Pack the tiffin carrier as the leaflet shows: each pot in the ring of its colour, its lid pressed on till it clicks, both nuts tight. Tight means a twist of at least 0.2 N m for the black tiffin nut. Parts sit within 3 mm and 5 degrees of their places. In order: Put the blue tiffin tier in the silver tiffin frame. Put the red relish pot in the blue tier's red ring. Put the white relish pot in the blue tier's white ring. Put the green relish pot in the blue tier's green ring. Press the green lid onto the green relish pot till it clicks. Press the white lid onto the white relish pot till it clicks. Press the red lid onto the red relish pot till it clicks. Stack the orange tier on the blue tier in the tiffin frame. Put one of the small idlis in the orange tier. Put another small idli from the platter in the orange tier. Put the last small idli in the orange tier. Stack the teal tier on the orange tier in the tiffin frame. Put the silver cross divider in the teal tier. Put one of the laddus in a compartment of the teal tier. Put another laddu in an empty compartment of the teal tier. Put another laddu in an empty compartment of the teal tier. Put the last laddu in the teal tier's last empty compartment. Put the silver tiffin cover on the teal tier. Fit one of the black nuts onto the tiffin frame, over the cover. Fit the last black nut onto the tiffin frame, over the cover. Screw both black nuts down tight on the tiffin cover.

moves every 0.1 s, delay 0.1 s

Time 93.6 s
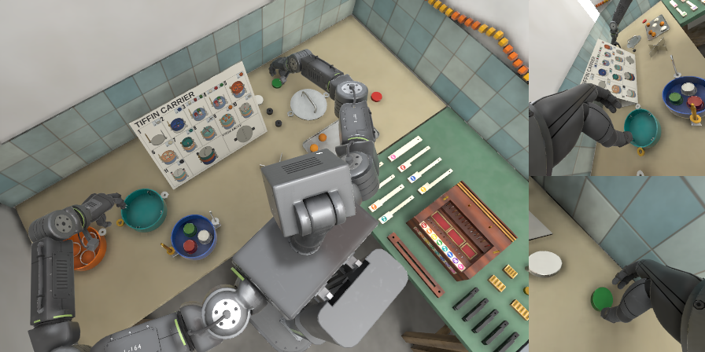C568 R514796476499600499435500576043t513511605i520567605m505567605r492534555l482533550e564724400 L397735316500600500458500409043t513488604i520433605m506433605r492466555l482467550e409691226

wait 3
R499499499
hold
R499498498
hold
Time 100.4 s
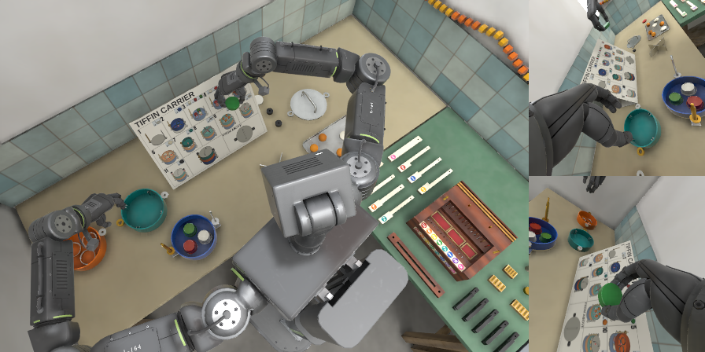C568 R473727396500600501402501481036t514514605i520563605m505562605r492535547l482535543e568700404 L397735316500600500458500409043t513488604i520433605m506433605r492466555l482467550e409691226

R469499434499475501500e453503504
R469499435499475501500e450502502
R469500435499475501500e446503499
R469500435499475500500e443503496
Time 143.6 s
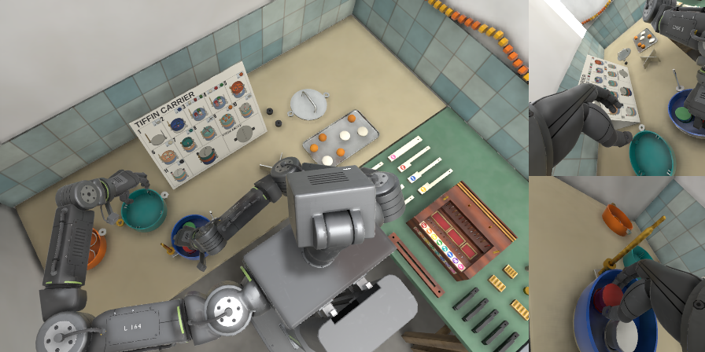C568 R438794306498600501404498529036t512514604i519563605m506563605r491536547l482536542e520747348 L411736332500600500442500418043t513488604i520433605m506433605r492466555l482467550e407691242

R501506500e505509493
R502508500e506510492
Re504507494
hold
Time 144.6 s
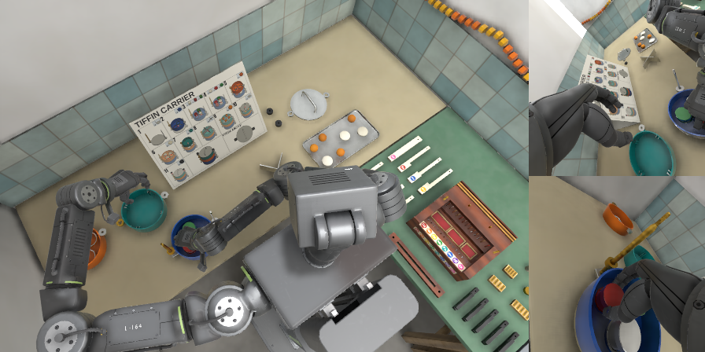C568 R438795306498600501404498528036t511514604i518563605m506563605r491536547l482536542e522750346 L411736332500600500442500418050t513492605i520428606m505430605r492466558l482468551e407691242

Lt500516498i498488499m498483500r497456542l495465538
Li499492498m499489499r499448522l493445521
Lr500470505l493456503
Lr501485498l499479496
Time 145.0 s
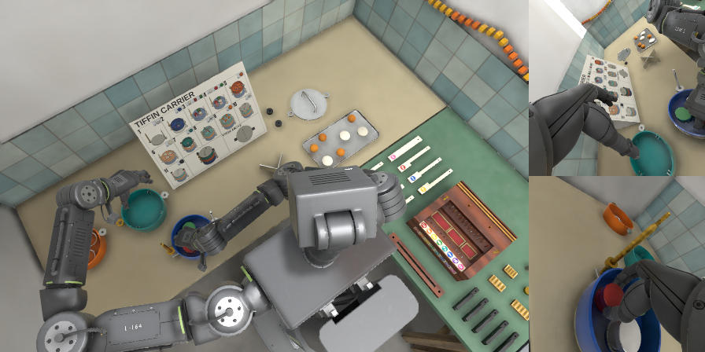C568 R438795306498600501404498528036t511514604i518563605m506563605r491536547l482536542e522750346 L411736332500600500442500418080t513510603i518413605m503412605r489420604l477426591e407691242

Rt505530491i499485496r500501500 Li500497499m500499500r500493499
Rt502516497i500492498m500493498 Lt500491501i500504500m500506500r500503499l502516504
Rt499500500i500500501m500499500r500499500 Lt500485501i500509500m500511500r500511500l501506503
Rt500499500i499501500m500501500r500499500 Lt500486501i500509500m500512500l500504502
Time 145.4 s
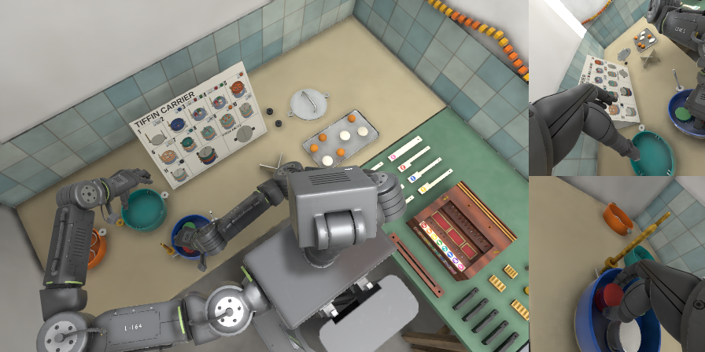C568 R438795306498600501404498528037t512514604i519563605m506563605r491536547l482536542e522750346 L411736332500600500442500418077t513505604i518417606m503414605r490416603l477424590e407691242

Rt500499500i499501500m500501500 Lt500488500i500506499m500512500r500511500l500504501
Rt500499500i500501500m500502500 Lt500488500i500507499m500512500r500511500l500512501
Rt500498500i500502500m500503500 Lt500489500i500510500m500512500r500511500l500512500
Rt501494500i501506500m500506500r500499502l500499503 Lt500496500i500511500m500507500l500504500
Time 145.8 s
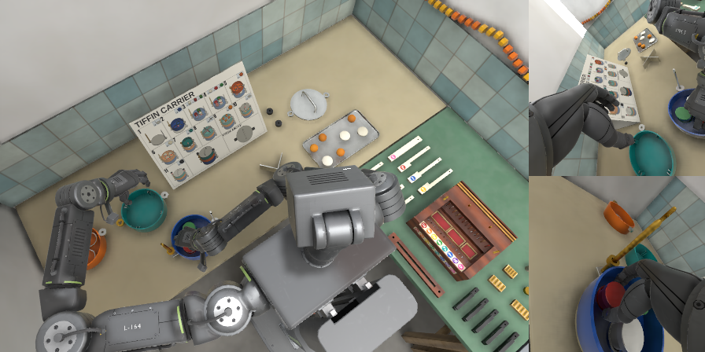C568 R438797306498600501404498528042t511511604i518565605m506566605r492535547l482536542e522750346 L411736332500600500442500418046t513488605i518428606m503430605r490430603l477432592e407691242

Rt501496500m500504500r500499505 Lt500498500i500505500m500505500r500505500l500502500
Rt501498500i501503500r500499504l501498505 Lt500501500m500501500r500504500
Rt501501500m499500500l500499502 Lt500495499i500502499m500502499l500502500
Rr500501503l501498503 Lt500499500i500503500m500502500
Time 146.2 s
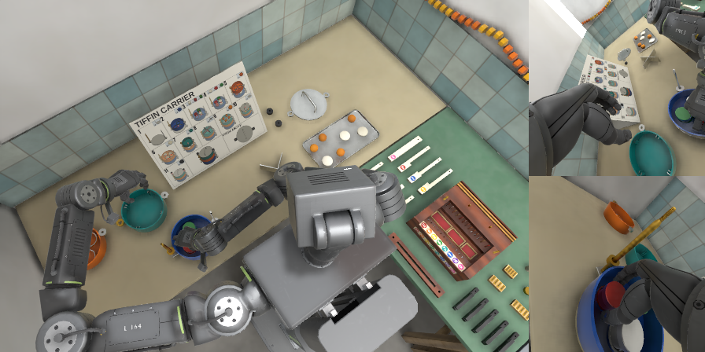C568 R438797306498600501404498529050t512507604i519570605m506570605r492534551l482534547e522750346 L411736332500600500442500418037t513485605i518436606m503436605r490437603l477436592e407691242

R501500500r500500503 Lt500496500i500503500
Rr500500503 Lt501490498i500506499m500503499
Rl500500501 Lt499500500i500501500m500501500
R501496500r500500501 L499502498500499500500t500503500i500498500
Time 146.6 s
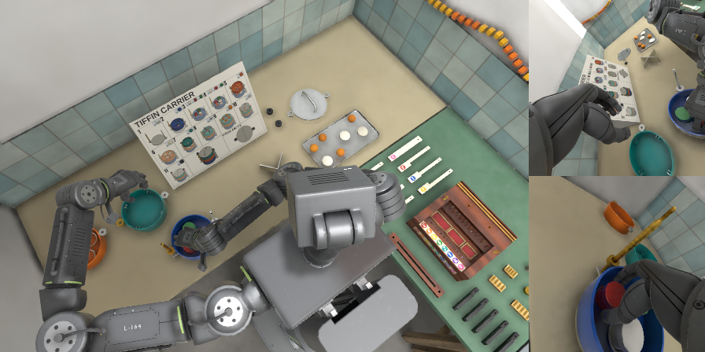C568 R438797307498600501404498529049t512508604i520570605m505570605r492534554l482532549e522750346 L411736332500600500442500418025t513478604i518441605m504439605r490438603l477436592e407691242

R501491500r500500501 L494506494501496500500m500499501
R501480500l500501501 L484513487502492499500i500499500
R501466499 L473520479503488498500t500501500
R503452500e489480514 L465527472504484498500
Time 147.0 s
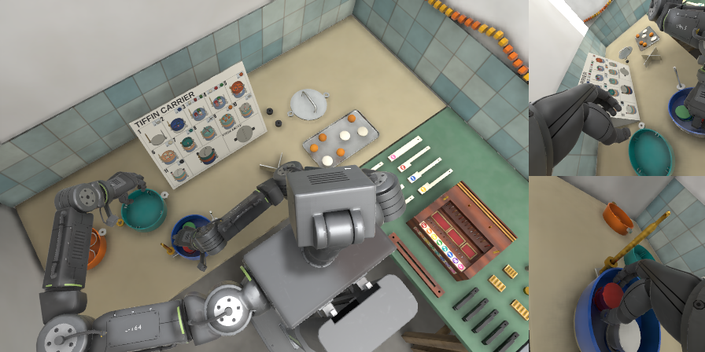C568 R438793307498600501404498529049t513508604i520570605m505570605r492534555l482533550e521749347 L408738330501600501446502416032t513483604i518438605m503438605r490438603l477436592e407693237

R504440502500499500500e478454530 L459532468505481498500
R510434507500497500500e476431544 L457534466505480498500
R517432512500495499500e482421549 L456535465505480498500
R527437520500493499500e496420551 L456535465505479499500
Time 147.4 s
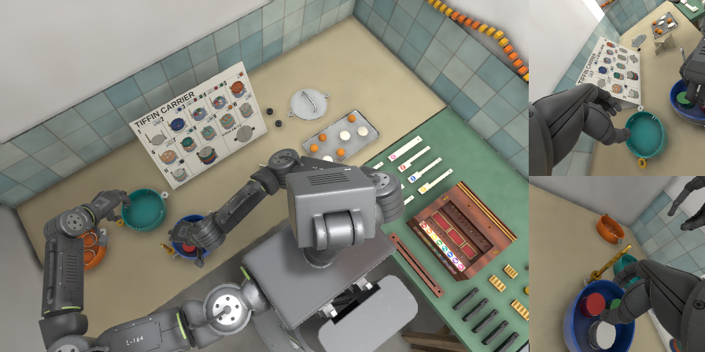C568 R439774308497600500404497527049t513508604i520570605m505570605r492534555l482533550e515732359 L394749320503600507465508407032t513483604i518439605m503438605r490438603l477436592e411697227

R535443527500490498500e511420552 L456535465506479499500
R543453533500488498500e527421553 L456535465506479500500
R550463539500486498500e543431551 L456535465506479500500
R554474543500485498500e557450547 L456535465506479501500e503505494
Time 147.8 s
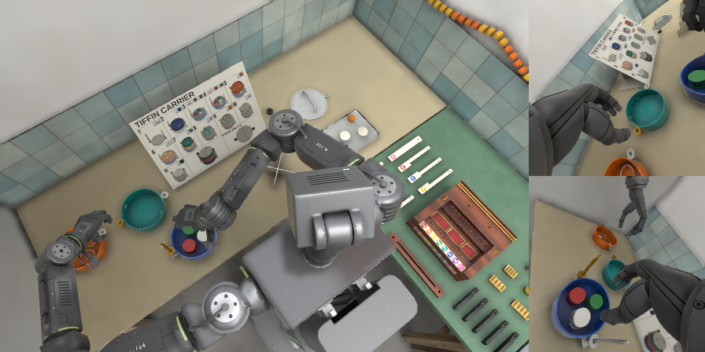C568 R450757317498600501401497516049t513508604i520570605m505570605r492534555l482533550e522707376 L380760309503599515488515402032t513483604i518439605m503438605r490438603l477436592e413699221

R557483545500484498500e569468543 L456535465506479501500e502504497
R551489541500485498500e568484534 L460531469505481502500e500503500
R541493532500488499500e558495524 L470524475503485502500
R531496523500491499500 L478517482502489501500
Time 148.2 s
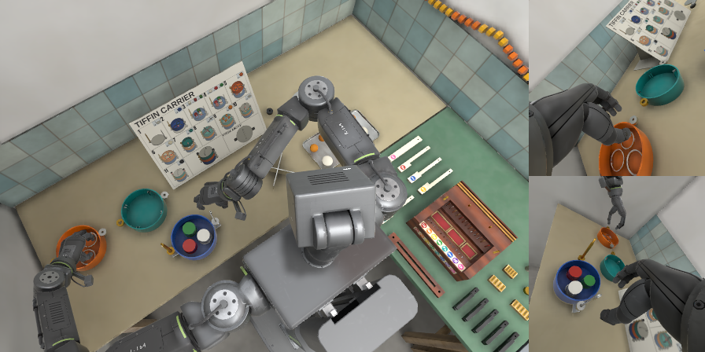C568 R467751331498600501400498499049t513508604i520570605m505570605r492534555l482533550e543699388 L365771298498598521510521403032t513483604i518439605m503438605r490438603l477436592e414700221

R524498518500492499500 L484513486502492501500
R522498517500493499500 L485512489502493501500
R522498517500494499500 L487512490502494501500
R524497518500494499500 L489513491502494501500
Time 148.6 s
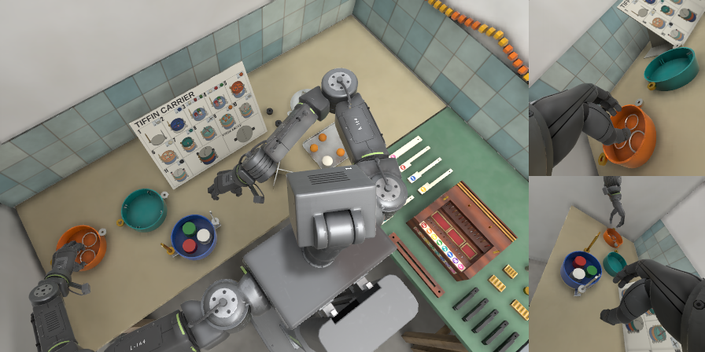C568 R474750337499600500401499490049t513508604i520570605m505570605r492534555l482533550e554699392 L359776294496597523519524405032t513483604i518439605m503438605r490438603l477436592e413702222

R526497520500493499500 L490516491502494501500
R527497521500492500500 L491518491501495501500
R527497521500492500500 L492520491501495500500
R526497520500492500500 L494522493
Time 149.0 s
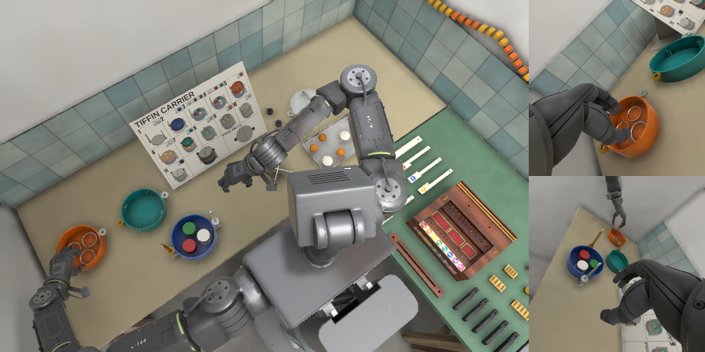C568 R482749344499600500402499482049t513508604i520570605m505570605r492534555l482533550e567697393 L355782291494597524524525406032t513483604i518439605m503438605r490438603l477436592e413707223

R524497519500493499500 L497522495
R517498513 L500517497
R510499507 L501509499500499501500
hold
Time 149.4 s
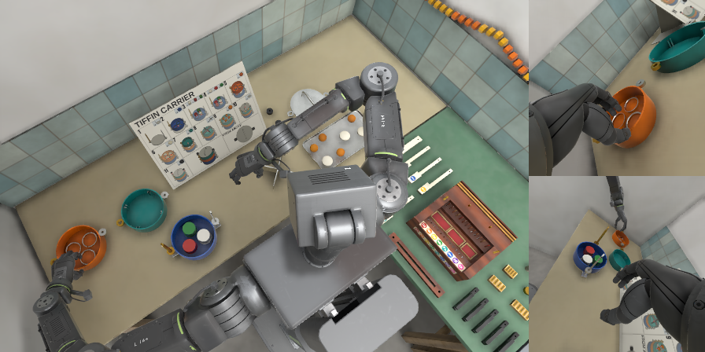C568 R489748349500600500403500475049t513508604i520570605m505570605r492534555l482533550e576696392 L354788290494597525526526407032t513483604i518439605m503438605r490438603l477436592e414713224

hold
hold
L502499500
hold
L502503500
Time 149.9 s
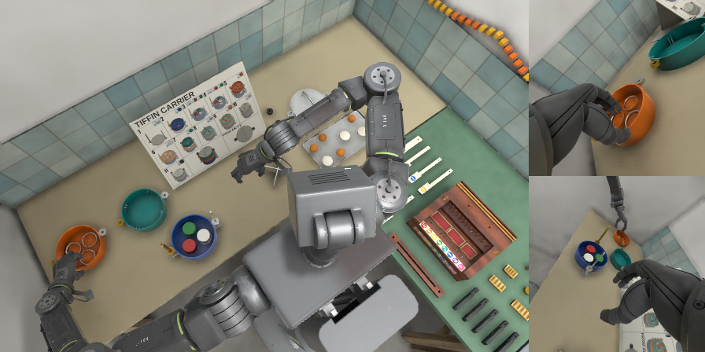C568 R489749350500600500403500475049t513508604i520570605m505570605r492534555l482533550e577696392 L354789290493597525527526407032t513483604i518439605m503438605r490438603l477436592e414713224

L502511499e502514503
L502518499e503522505
L502522499e505525506
L502522499e505525507
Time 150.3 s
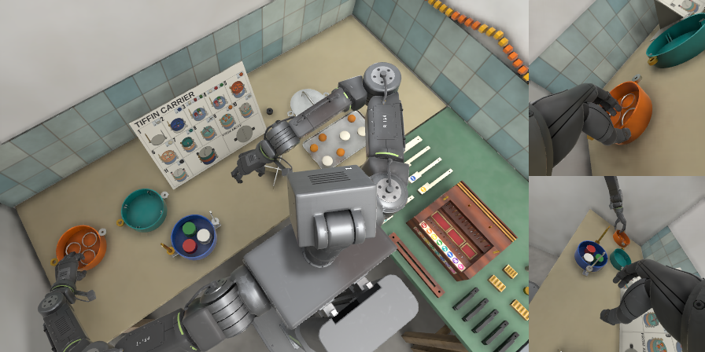C568 R489749350500600500403500475049t513508604i520570605m505570605r492534555l482533550e577696392 L354794290493597525527526407032t513483604i518439605m503438605r490438603l477436592e415718225

L502521499
L502517499
L502510500
hold
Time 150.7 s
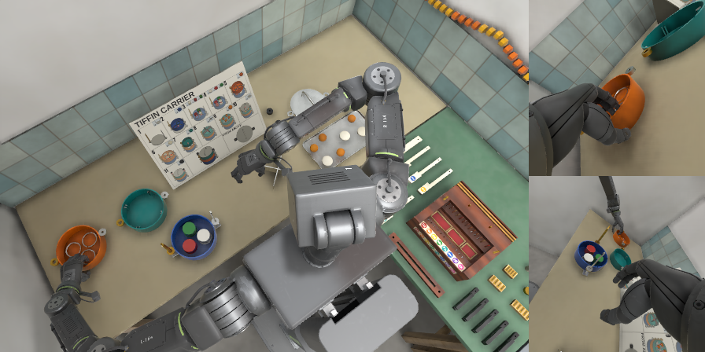C568 R489749350500600500403500475049t513508604i520570605m505570605r492534555l482533550e577696392 L354800290493597525527526407032t513483604i518439605m503438605r490438603l477436592e416724227

hold
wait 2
Lt500496500i500504500m500505500r500506500l500505500
L501499499
Lt500496500i500504500m500506499r500506499l500505500
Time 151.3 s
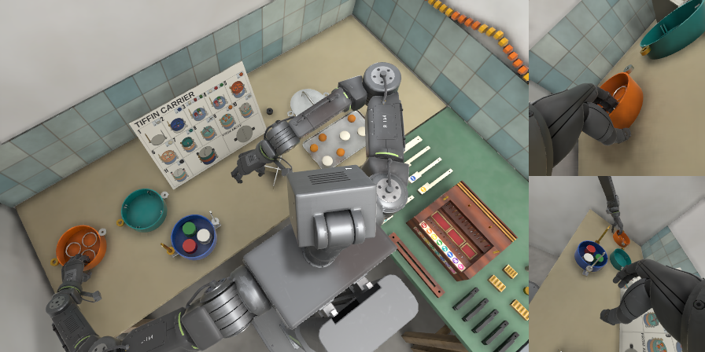C568 R489749350500600500403500475049t513508604i520570605m505570605r492534555l482533550e577696392 L354800290493597525527526407028t513481604i518441605m504441606r490441603l477439592e416724227

Lt500496500i500504500m500506499r500506499l500505500
Li500504500m500505500r500506500l500505500
Lt500497500i500504500m500504500l500505500
Lt500497500i500504500m500504500r500505500l500506500
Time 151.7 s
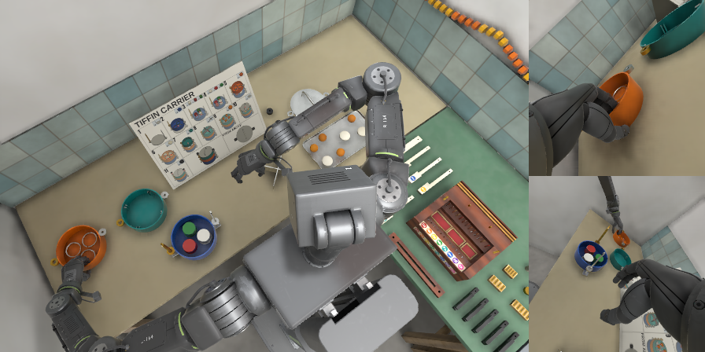C568 R489749350500600500403500475049t513508604i520570605m505570605r492534555l482533550e577696392 L354800290493597525527526407017t513477604i518446605m504448605r490449602l476445592e416724227

Lt500496500i500504500m500505500r500505500l500506500
Lt500496500i500504500m500504500r500505500l501506500
Lt499496500i500505500m500505500r500505500l501501500
Lt499496500i500505500m500505500r500504500
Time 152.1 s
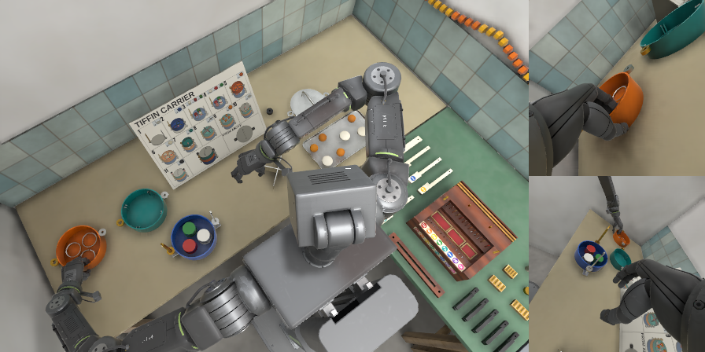C568 R489749350500600500403500475049t513508604i520570605m505570605r492534555l482533550e577696392 L354800290493597525527526407008t513473604i518451605m504453605r490455602l477452592e416724227

Lt500496500i500505500m500505500
Lt500501500i500505500
Lt501490497i500504498m500501499r500503500l500501500
Lt502481492i499508495m500503497
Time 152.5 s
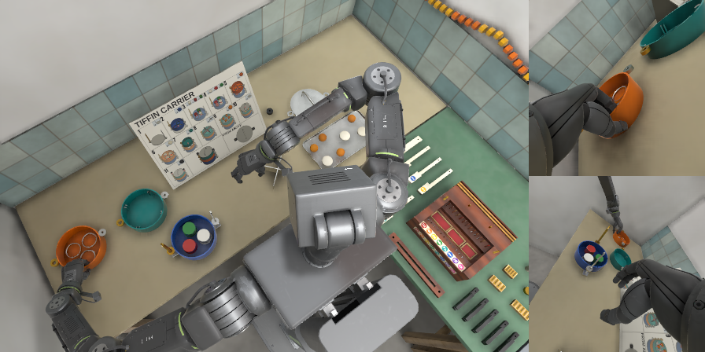C568 R489749349500600500403500475049t513508604i520570605m505570605r492534555l482533550e577696392 L354800290493597525527526407002t513471605i518456606m504458605r489457603l477451592e416724227

Lt502476490i499509495m500504497r501504498l500502499
Lt502477489i499511494m500505497r501506497l500502499
Lt502476488i500514493m501506497r501507497
R502499500 Li500515493r501505497
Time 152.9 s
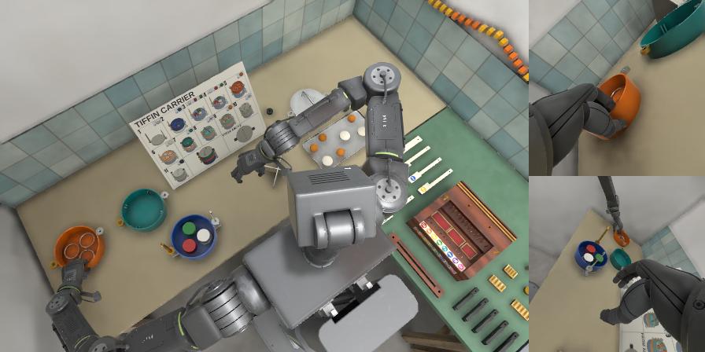C568 R489749350500600500403500475049t513508604i520570605m505570605r492534555l482533550e577696392 L354801290493597525527526407000t514466603i516455605m503458604r489459603l477453591e416724227

Lt502475487i502517492m501507496r501505497
Lt502474486i502518491m500508496r501504498
Li501519490r501503499
Lt500474486
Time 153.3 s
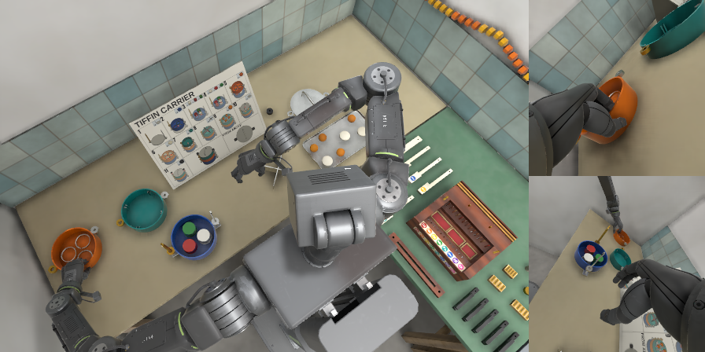C568 R489748350500600500403500475049t513508604i520570605m505570605r492534555l482533550e577696392 L354800290493597525527526407000t515466603i517455605m502460604r490461601l477453591e416724227

Li499519491m502506497
hold
L501498500
hold
Lt498474486i499519490m502507496
hold
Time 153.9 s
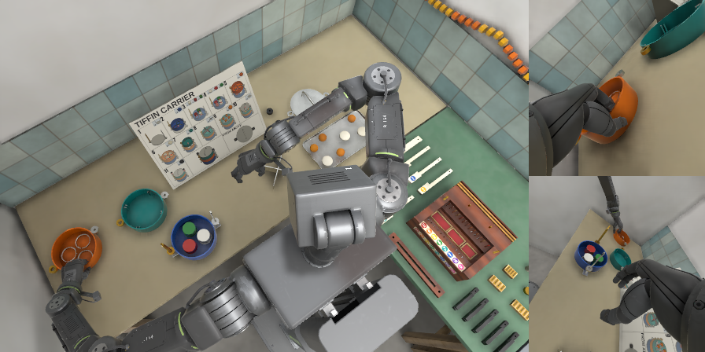C568 R489748350500600500403500475049t513508604i520570605m505570605r492534555l482533550e577696392 L354800290493597525527526407000t516466603i517455605m504460604r490461602l477453591e416724227

hold
hold
Lt497474486m498506496l500499501
hold
hold
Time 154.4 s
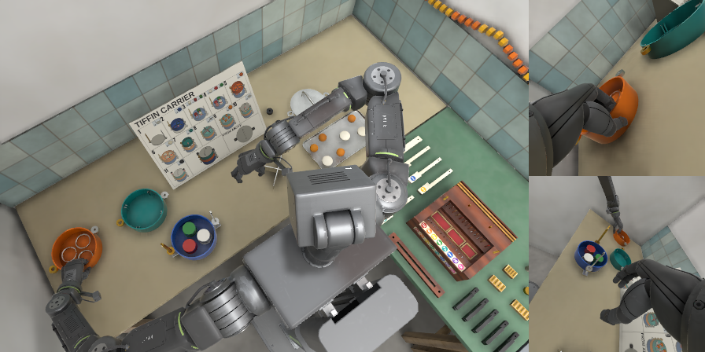C568 R489748350500600500403500475049t513508604i520570605m505570605r492534555l482533550e577696392 L354800290493597525527526407000t516466603i518455605m505460604r490461602l477452592e416724227

hold
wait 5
L502492499
L502485499
L503471500e499482487
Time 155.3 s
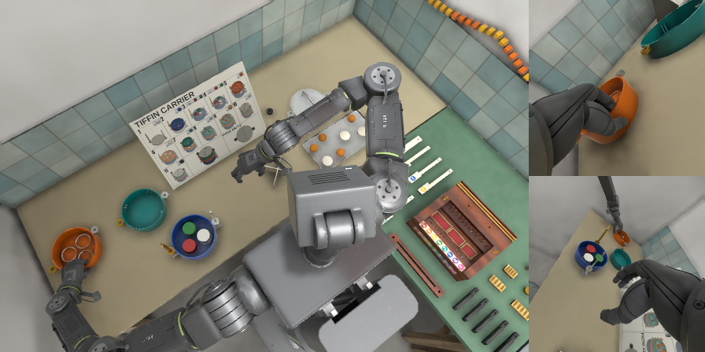C568 R489748350500600500403500475049t513508604i520570605m505570605r492534555l482533550e577696392 L354800290493597525527526407000t516466603i518455605m505460604r490461602l477452592e416723227

L506457501500502500500e499472482
L514445503501505500500e499458478
L524439505501508500500
L533446507501511500500
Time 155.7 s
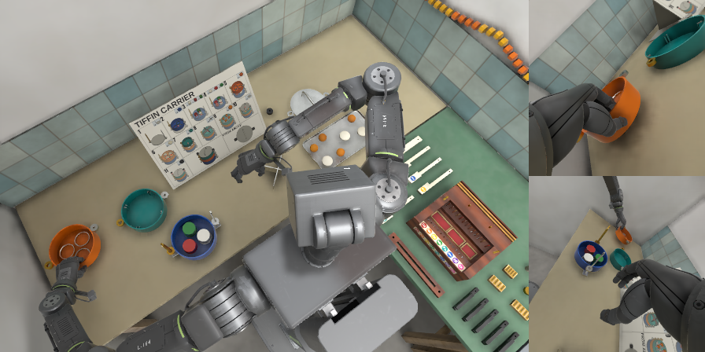C568 R489748350500600500403500475049t513508604i520570605m505570605r492534555l482533550e577696392 L356786290493597525525525406000t516466603i518455605m505459604r490460602l477452592e416711220

L538456508500513500500
L541465509500515500500
L549469511501517500500
L558471512501520499500
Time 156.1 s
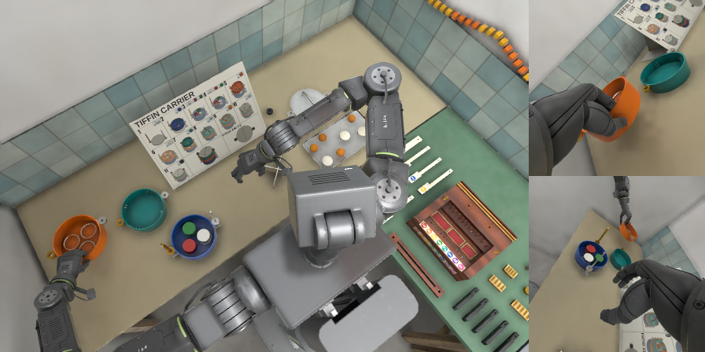C568 R490748350500600500403500475049t513508604i520570605m505570605r492534555l482533550e577696392 L368772293496597525511525404000t516466603i518455605m505459604r490460602l477452592e416696216

L564470513501522499500e508478489
L567471513501524499500e509484488
L568471514501524499500e508489490
L568472515501524500500
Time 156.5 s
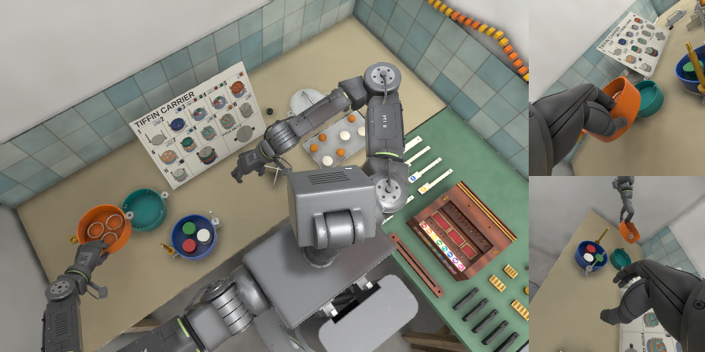C568 R490748350500600500403500475049t513508604i520570605m505570605r492534555l482533550e577696392 L388763298503597525488525404000t516466603i518455605m505459604r490460602l477452592e419689213

L568472515501524500500
L568471515501524500500
L567471515500524499500
L564473514500523499500
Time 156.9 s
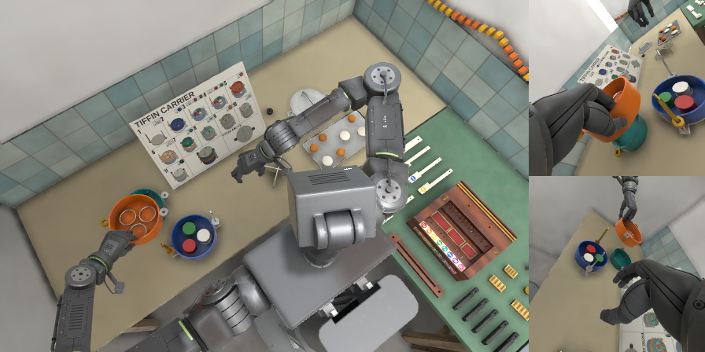C568 R489748350500600500403500475049t513508604i520570605m505570605r492534555l482533550e577696392 L410755303509597524463525411000t516466603i518455605m505459604r490460602l477452592e420685211

L553480512501519499500
L539487509501514499500
L523493505
L512497502
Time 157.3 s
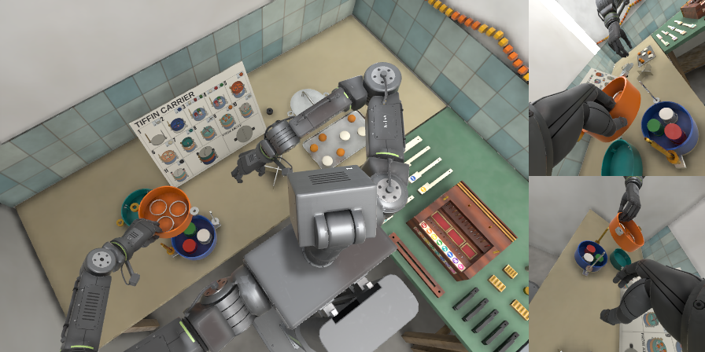C568 R490748350500600500403500475049t513508604i520570605m505570605r492534555l482533550e577696392 L426749306514597521446525420000t516466603i518455605m505459604r490460602l477452592e419686212

hold
L503499500501501500500
hold
hold
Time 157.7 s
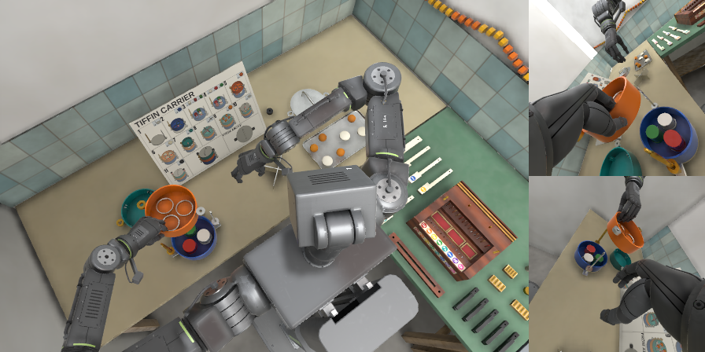C568 R490748350500600500403500475049t513508604i520570605m505570605r492534555l482533550e577696392 L428749307515597521444525421000t516466603i518455605m505459604r490460602l477452592e419687213

B499501503
B498503513
B495507528
B492510542
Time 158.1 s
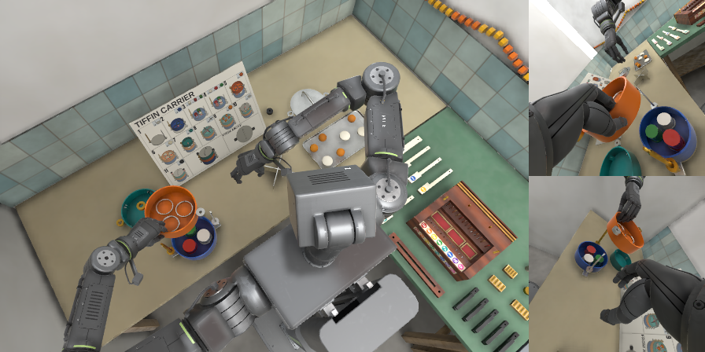C568 R487749348500600500404500472049t513508604i520570605m505570605r492534555l482533550e571696392 L427749303514597521446525420000t516466603i518455605m505459604r490460602l477452592e421687206

B490513554
B488515563
B486517570
B486517573
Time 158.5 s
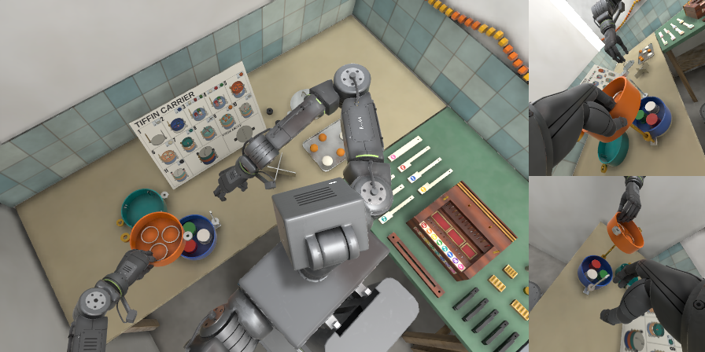C568 R473748331500600500410500457049t513508604i520570605m505570605r492534555l482533550e547696389 L421749277510597523460525412000t516466603i518455605m505459604r490460602l477452592e433687179

B486517573
B486517570
B487516564
B490513555
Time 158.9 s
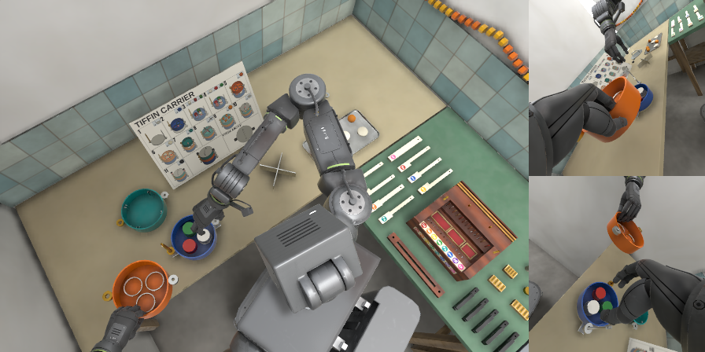C568 R460748307500600500421500438049t513508604i520570605m505570605r492534555l482533550e520696380 L420749243505597525480526405000t516466603i518455605m505459604r490460602l477452592e452687150

B492510543
B495507529
B497503515
hold
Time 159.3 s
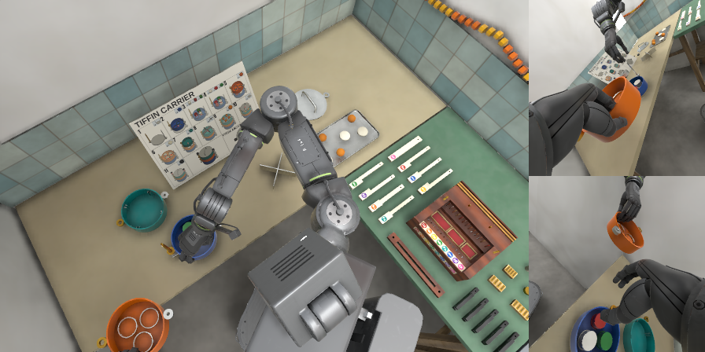C568 R455748293500600501429500430049t513508604i520570605m505570605r492534555l482533550e509696374 L423749225502597526491526404000t516466603i518455605m505459604r490460602l477452592e463687139

hold
hold
hold
L501498499501500500500
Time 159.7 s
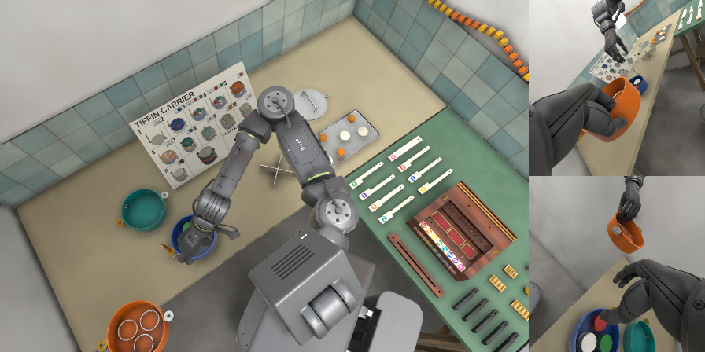C568 R455749294500600500429500430049t513508604i520570605m505570605r492534555l482533550e508696374 L423749225502597525491525404000t516466603i518455605m505459604r490460602l477452592e463687139

hold
hold
hold
R505500508 L504499508
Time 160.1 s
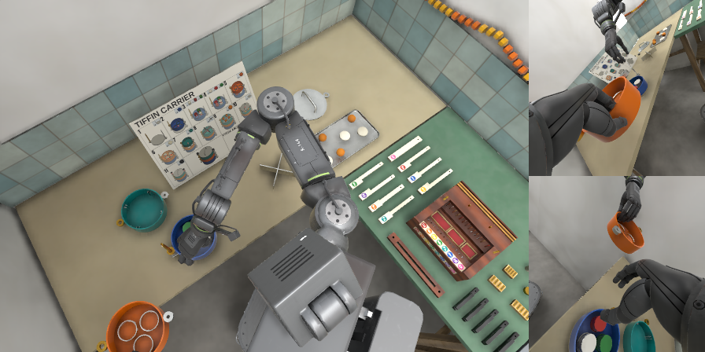C568 R455748293500600500429500430049t513508604i520570605m505570605r492534555l482533550e509696374 L423748225502597526491526404000t516466603i518455605m505459604r490460602l477452592e463687139

R509500516 L508500517501499500500
R515500530 L514502533502497501500
R521500543 L519503547502496501500
R526500552 L522504557502496501500
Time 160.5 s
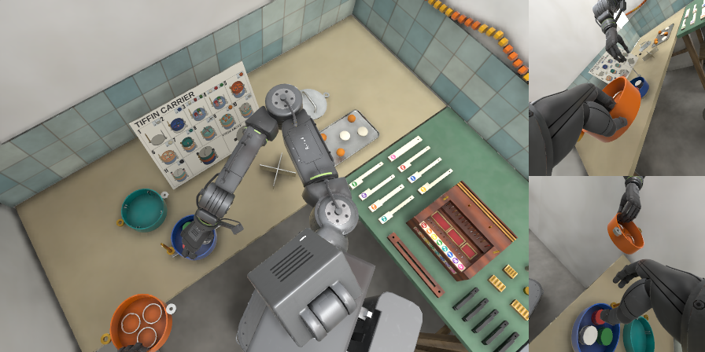C568 R458749301500600500429500430049t513508604i520570605m505570605r492534555l482533550e519696378 L426750234502596526494526404000t516466603i518455605m505459604r490460602l477452592e460692140

R528500557 L524503563503495501500
R529500559 L524503565504494501500
R529500560 L524503566504494502500
R529500560 L523503566504494502500
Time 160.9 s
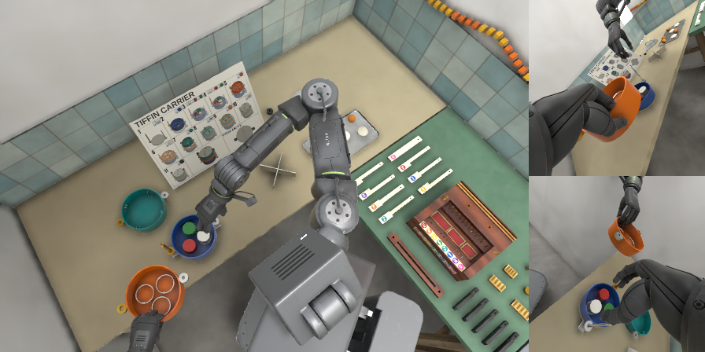C568 R467749320500600500429500430049t513508604i520570605m505570605r492534555l482533550e542697381 L433752254500596528498528404000t516466603i518455605m505459604r490460602l477452592e451714148

R529500560 L524502566504494502500
R528500559 L524502566504494502500
R526500555 L524503566503494502500
R522499545 L524503565503494502500
